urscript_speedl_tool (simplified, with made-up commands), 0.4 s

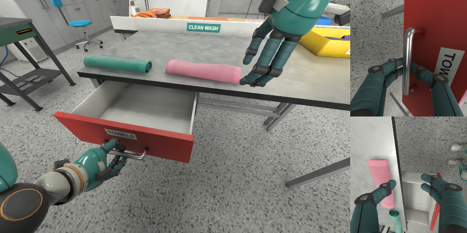R 168 132 264, -5 96 26, -20 24 -95, 52, tips 0 -35 145, 12 34 146, -12 34 146. L -167 355 170, 15 71 69, 15 -71 69, 5, tips 0 10 144, 12 -13 146, -12 -12 147. Base. Head 12 48. Camera 1038, 0 74 67, 100 0 0

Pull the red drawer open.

right: speedl(in_tool([0.000, 0.000, 0.000, 0.00, 0.00, 0.00]), a=5)
right: rq_move(149)
right: set_thumb([0.000, 0.000, 0.000])
right: set_index([0.000, 0.000, 0.000])
right: set_middle([0.000, 0.000, 0.000])
left: speedl(in_tool([0.000, -0.018, -0.018, 0.00, 0.00, 0.00]), a=5)
left: rq_move(255)
left: set_thumb([0.000, 0.000, 0.000])
left: set_index([0.000, 0.000, 0.000])
left: set_middle([0.000, 0.000, 0.000])
set_base([0.000, 0.000, 0.000])
set_head([0.00, 0.00])
